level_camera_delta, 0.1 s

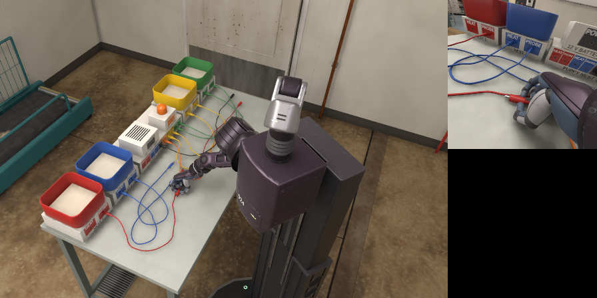R -143 1264 1015, -18 89 -43, -92 0 38, 2, tips 14 28 90, 17 48 91, 6 37 54, -8 34 49, -18 34 44. Base. Camera 1262, 3 70 71, 100 -4 0

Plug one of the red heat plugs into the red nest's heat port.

R500501499500500500498t501512494i500489494m500500500r499501499l500500500 B500500500
